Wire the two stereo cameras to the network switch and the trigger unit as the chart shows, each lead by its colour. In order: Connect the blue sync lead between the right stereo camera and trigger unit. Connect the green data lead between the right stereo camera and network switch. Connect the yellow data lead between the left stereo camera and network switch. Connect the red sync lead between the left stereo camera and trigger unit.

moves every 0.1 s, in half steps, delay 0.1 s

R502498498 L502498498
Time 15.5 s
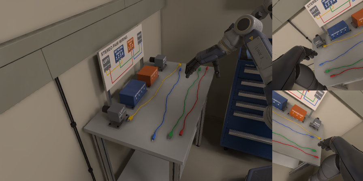C534 R632619526492600499420494560096t515488623i521606624m504606625r487607622l472604602e709627520 L557611426497600506596505471096t515512623i521394624m504394625r487393622l472396602e592603349

B503500501
B509500504
B518500507
L498502504 B527500511
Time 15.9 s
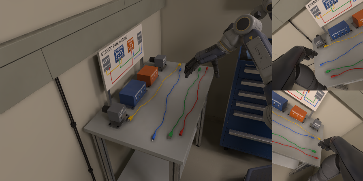C534 R627618528492600499420494559096t515488623i521606624m504606625r487607622l472604602e704627522 L553611427497600506596505473096t515512623i521394624m504394625r487393622l472396602e589603350

B534500514
B540500516
R502500500 B546501518
B550501520
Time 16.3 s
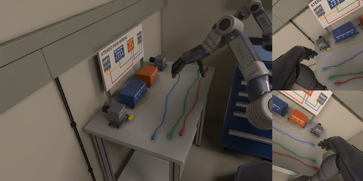C534 R605619536492600498417494555096t515488623i521606624m504606625r487607622l472604602e684627533 L536611431497600506597505478096t515512623i521394624m504394625r487393622l472396602e578603355

B551501521
B551501522
B551501521
B548500519
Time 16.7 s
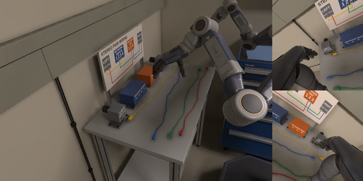C534 R581619541492600498413494550096t515488623i521606624m504606625r487607622l472604602e657627544 L518611432496600506599505484096t515512623i521394624m504394625r487393622l472396602e563603360

B544500518
B538500516
B531500513
B524500509
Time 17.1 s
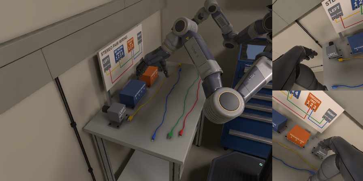C534 R560619545493600497411495545096t515488623i521606624m504606625r487607622l472604602e637627552 L503612434496600505599504488096t515512623i521394624m504394625r487393622l472396602e552603363

B515500506
B506500503
hold
hold
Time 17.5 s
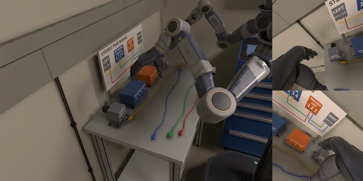C534 R556619546492600497411494544096t515488623i521606624m504606625r487607622l472604602e632627554 L500611434496600505599505490096t515512623i521394624m504394625r487393622l472396602e549603364

hold
hold
hold
hold
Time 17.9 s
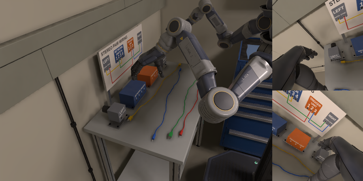C534 R556619546492600497411494544096t515488623i521606624m504606625r487607622l472604602e632627554 L500611434496600505599505490096t515512623i521394624m504394625r487393622l472396602e549603364

hold
hold
hold
Li498500500m500512501r500507501l500501501
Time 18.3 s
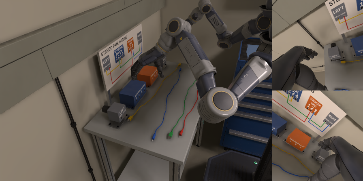C534 R556619546492600497411494544096t515488623i521606624m504606625r487607622l472604602e632627554 L500611434496600505599505490096t515512623i521394624m504394625r487393622l472396602e549603364

Li496500500m500543488r500533498l502518507
Li495500500m501558464r502561474l505549500
Lm502544455r502555453l507562474
Li498500500m502520466r504531452l505543454
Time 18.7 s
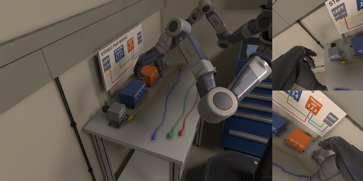C534 R556619546492600497411494544096t515488623i521606624m504606625r487607622l472604602e632627554 L500611434496600505599505490073t515512623i516395624m505452593r489453597l475446602e549603364

Lm501505485r502505472
Lm500502493r500501488l501500480
Lm500500495r500500495
Rm500499500 Ll501500496
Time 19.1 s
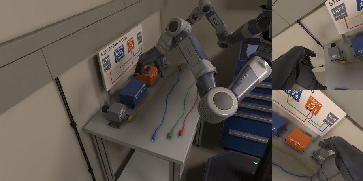C534 R556619546492600497411494544096t515488623i521606624m504606625r487607622l472604602e632627554 L500611434496600505599505490072t515512623i515395624m506457576r490460568l479461561e549603364

Ri498500500m500488501r500494501l500499500 Ll500500498
Ri496500500m500457488r500467498l502482507 Lr500500499
Ri495500500m502442464r502438474l505451500
Rm502456455r502445453l507438474
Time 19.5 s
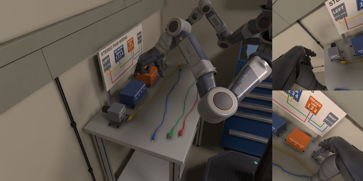C534 R556619546492600497411494544081t515488623i517606624m504563612r487570618l474582609e632627554 L500611434496600505599505490072t515512623i515394624m506456574r490460566l479461560e549603364

Ri498500500m502480465r503470452l505456455
Rm501495485l503484459
Rm500498493l500499480
Rm500500496l500501494
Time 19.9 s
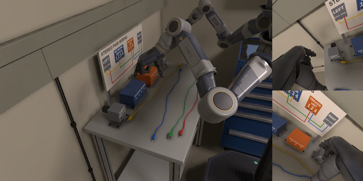C534 R556619546492600497411494544071t515488623i516605624m506543578r490540570l478538562e632627554 L500611434496600505599505490072t515512623i515394624m506456574r490460566l479461560e549603364

Rr500500498l501500498 L502498500
Rl501501499 L500498504502502502500
Rr500500498 L495496512504502504500e497518512
Rr500500498 L492496519505504507500e494528526
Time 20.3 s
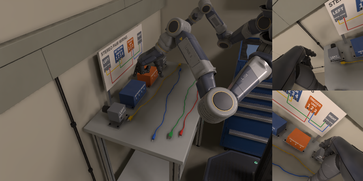C534 R556619546492600497411494544072t515488623i516605624m506544575r490540568l479539560e632627554 L499611435494600507599506489072t515512623i515394624m506456574r490460566l479461560e549604365

R502500500 L487496527507506509500e493536535
Rr500500498 L483496531509506509500e494546542
L479500534511506511500e499558550
L477506534511504513500e505564559
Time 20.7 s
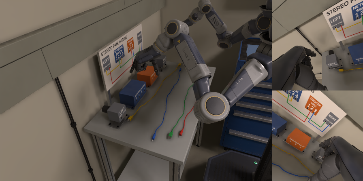C534 R556619546492600497411494544072t515488623i516605624m506544575r490540566l479539560e632627554 L494611443487598515598515484072t515512623i515394624m506456574r490460566l479461560e548614374

L477516530509502511500e512570563
L477530526507500509500e520574570
L478546520503498506500e531576573
L483562514498496504500e543576572
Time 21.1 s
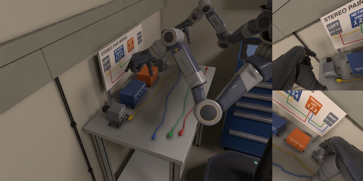C534 R556619546492600497411494544072t515488623i516605624m506544575r490540566l479539560e632627554 L489617448482597519597521485072t515512623i515394624m506456574r490460566l479461560e552631389

L489580505492494501500e556574571
L497598494486492501500e568572567
L505610484476492500500e577566559
L515618473468494499500e582558552
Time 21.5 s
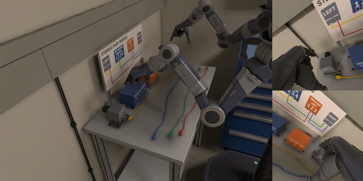C534 R556619546492600497411494544072t515488623i516605624m506544575r490540566l479539560e632627554 L487639447482598507597519488072t515512623i515394624m506456574r490460566l479461560e567646404

L524616462460496498500e586550542
L529606452452498500500e583538532
L531590447448500501500e579530519
L533574443445504503500e572524509
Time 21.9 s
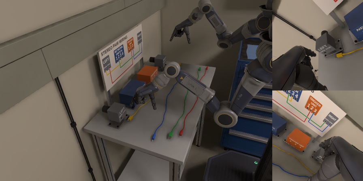C534 R556619546492600497411494544072t515488623i516605624m506544575r490540566l479539560e632627554 L493663436483595473598513484072t515512623i515394624m506456574r490460566l479461560e586656411

L531558443447506503500e562518502
L529544446452508502500e553512497
L527532452454508500500e545508494
L522522458460508500500e537506493
